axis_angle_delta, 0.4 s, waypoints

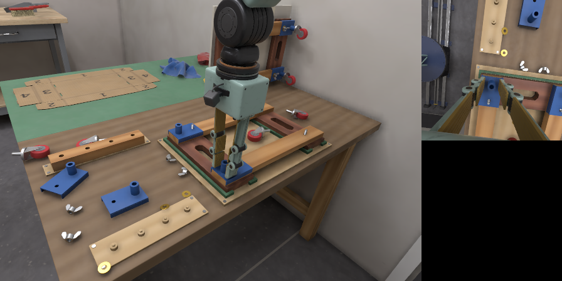R 740 32 883, 0 0 -100, 100 0 0, 40. Base. Camera 358 417 1297, 64 -55 -54, -62 -78 7

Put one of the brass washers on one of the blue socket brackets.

position: 0.0 0.0 1.6; rotation: -0.94 -0.33 0.01 0.1; gripper: 4.0
base: 0.0 0.0 0.0
